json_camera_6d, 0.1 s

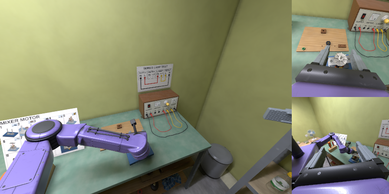R 265 63 185, -91 -14 39, 41 -46 79, 94. L -56 217 611, -13 9 99, 99 -7 14, 65. Base. Camera 1512, 0 -87 -50
{"right": {"position": [0.265, 0.063, 0.185], "rotation": [-0.066, -0.876, -0.478, 0.411, -0.460, 0.787], "gripper": 0.094}, "left": {"position": [-0.056, 0.217, 0.611], "rotation": [-0.083, -0.994, 0.078, 0.987, -0.071, 0.141], "gripper": 0.065}, "base": [0.000, 0.000, 0.000]}

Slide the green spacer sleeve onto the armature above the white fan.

{"right": {"position": [0.263, 0.063, 0.185], "rotation": [-0.067, -0.876, -0.478, 0.411, -0.461, 0.787], "gripper": 0.094}, "left": {"position": [-0.108, 0.215, 0.616], "rotation": [-0.068, -0.994, 0.080, 0.991, -0.058, 0.119], "gripper": 0.062}, "base": [0.000, 0.000, 0.000]}
